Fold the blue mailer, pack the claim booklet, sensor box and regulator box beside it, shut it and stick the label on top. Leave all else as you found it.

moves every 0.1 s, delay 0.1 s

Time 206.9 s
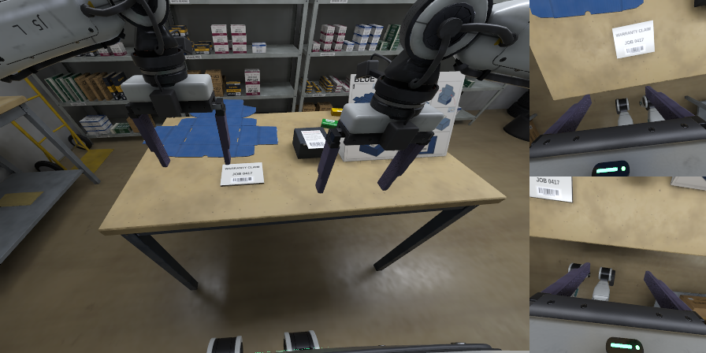C546 R546574308500600500600500506128e614518276 L461568322500600500600500506128e401518281

hold
B505500505
B517500518
B532501534
R498501503 L498502502 B545502547
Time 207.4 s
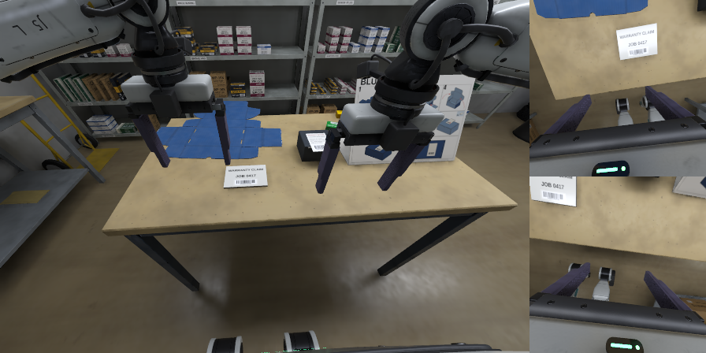C546 R546574308500600500600500506128e614518274 L461568323500600500600500506128e401518281

B553503554
B554503556
B549502551
B538501540
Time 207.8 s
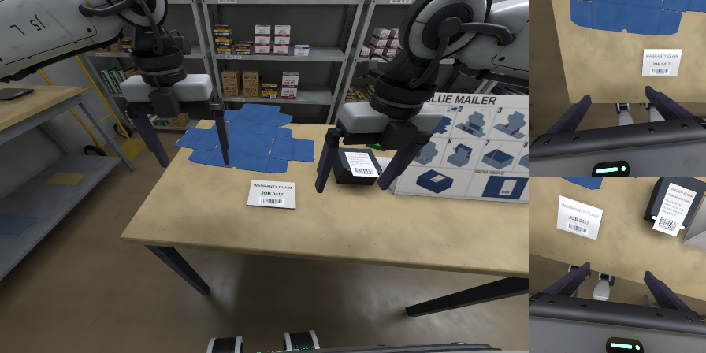C546 R546574308500600500600500506128e615518271 L461568322500600500600500506128e402518280

B523501525
R501499498 B508501510
L501498499
L502499499
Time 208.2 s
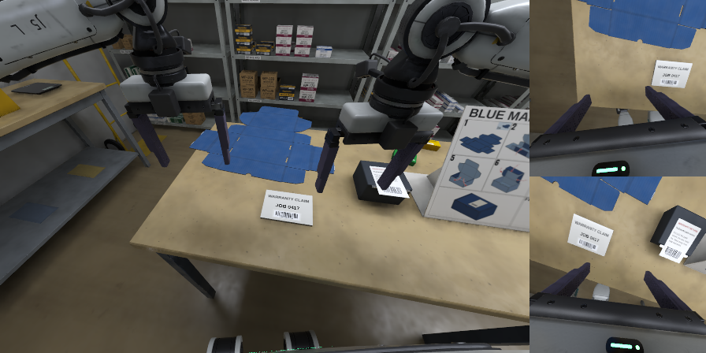C546 R546574308500600500600500506128e613518277 L461568322500600500600500506128e400518281

R501500500
hold
R500500500
hold
hold
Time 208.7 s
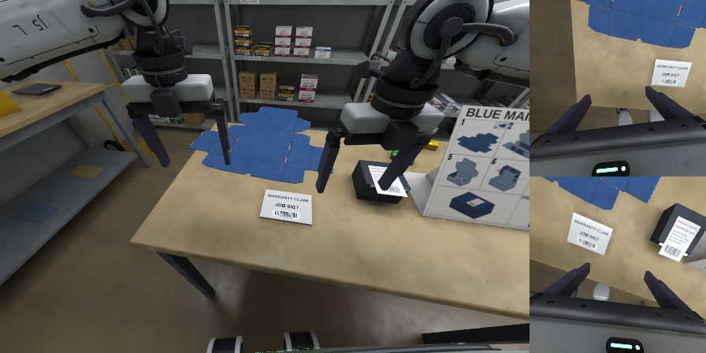C546 R546574308500600500600500506128e614518276 L461568322500600500600500506128e401518281

B502500499
B510500492
B525500481
B540499470
L501502503 B550498462
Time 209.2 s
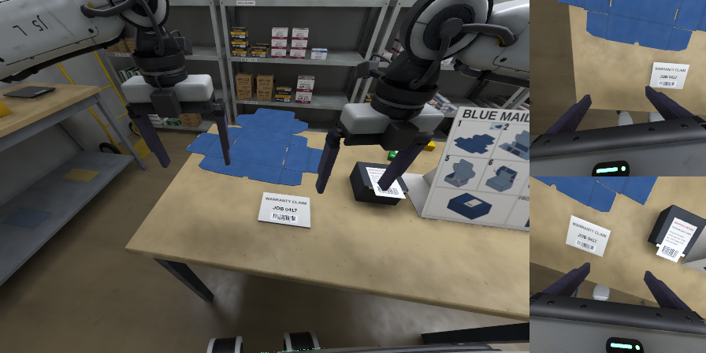C546 R546574308500600500600500506128e614518277 L461568323500600500600500505128e401518282

R501501501 B556498458
B557498458
B553498461
B544498467
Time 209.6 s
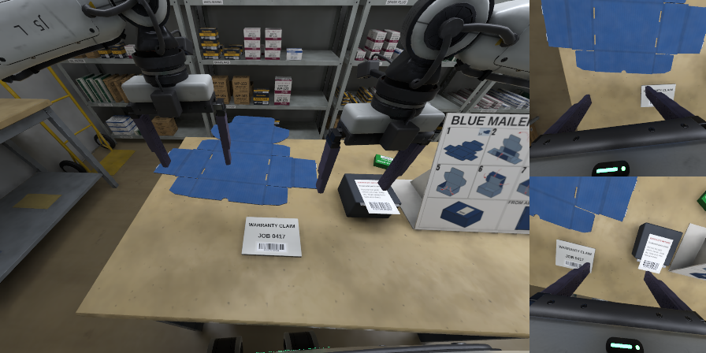C546 R547574308500600500600500506128e614518276 L461568322500600500600500506128e401518281

B531499476
B515500487
L499499498
hold
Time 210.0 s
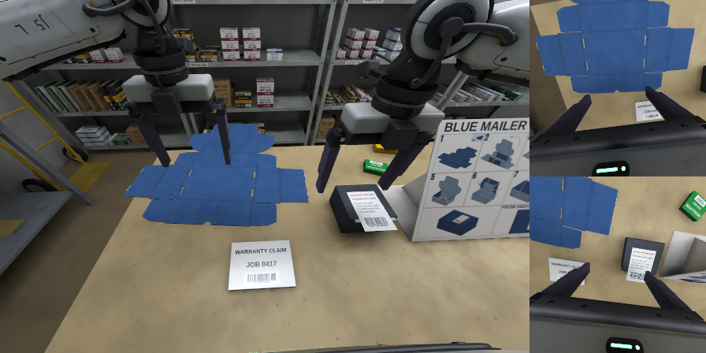C546 R547574308500600500600500506128e614518276 L461569322500600499600500506128e401518281

hold
L500500501
hold
hold
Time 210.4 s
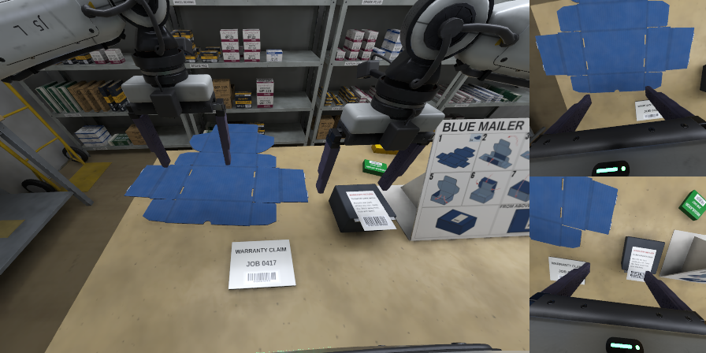C546 R547574308500600500600500506128e614518276 L461568322500600500600500506128e401518281

hold
R496501503501500500460 L497502502501500500460
R478508515504501501460 L482511510505498500460
R458515527507502501460 L465521519508497500460
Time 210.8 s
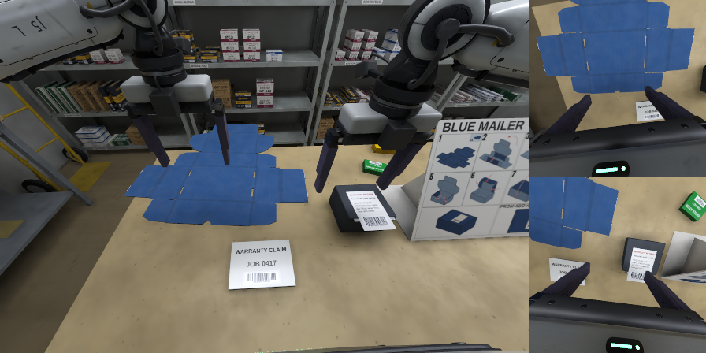C546 R545574309500600502600500505128e613518277 L460569323500600502600500506128e400518281

R447518533508502501500 L456527524510496500500
R445517535510502502500 L457527525511496500500
R446517535510503503500e457500524 L459526525512496500460
R447519535510503503460 L459528524512496500460
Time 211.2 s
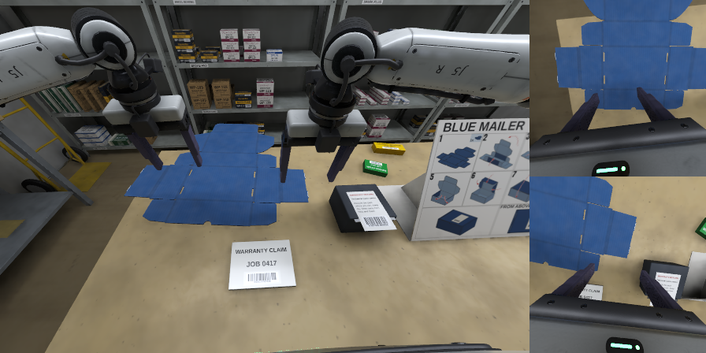C546 R523582323499599513600501502096e597518289 L442580333500599516599498512079e388525274

R448522535511502502460 L461532523512496501460
R452527533511502502460 L467535522512496501460
R463535529511503503460 L478538518511496500469
R476542523511503503472 L488539514510496500500
